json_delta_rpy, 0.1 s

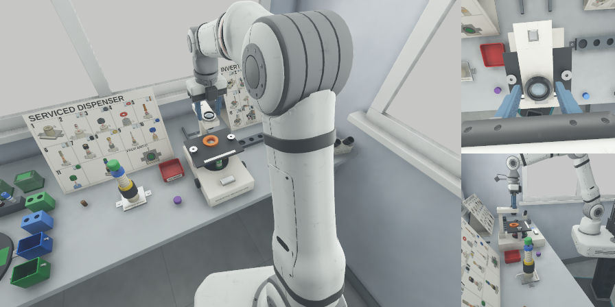R 588 148 1116, 4 2 -100, 35 -94 0, 55. Base. Camera 4 141 1525, 69 -8 -72, -11 -99 0

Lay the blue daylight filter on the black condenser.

{"arm": {"position": {"x": -4.2, "y": -5.6, "z": 11.2}}}
